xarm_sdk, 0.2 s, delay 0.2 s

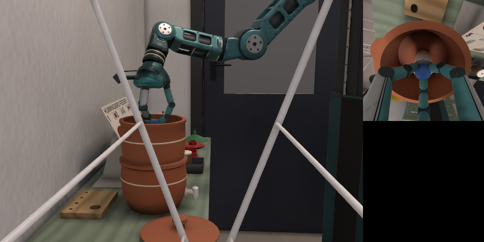R 620 3 248, -1 -1 -100, -65 -76 1, 27, tips 0 -23 151, 18 11 151, -18 10 151. Base. Camera 858 1000 418, -30 -94 -17, -95 31 -1
arm.set_servo_cartesian([619.6, 2.6, 248.4, 179.2, 0.3, -40.2])
arm.set_gripper_position(153)
arm.move_thumb(0.0, -22.9, 151.4)
arm.move_index(18.2, 10.5, 151.2)
arm.move_middle(-18.1, 10.4, 151.0)
base.move(0.0, 0.0, 0.0)

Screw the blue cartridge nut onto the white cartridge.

arm.set_servo_cartesian([621.0, 3.5, 248.2, 180.1, -0.4, -81.3])
arm.set_gripper_position(69)
arm.move_thumb(0.0, -11.0, 145.9)
arm.move_index(0.3, 2.6, 142.4)
arm.move_middle(-1.3, 1.6, 142.2)
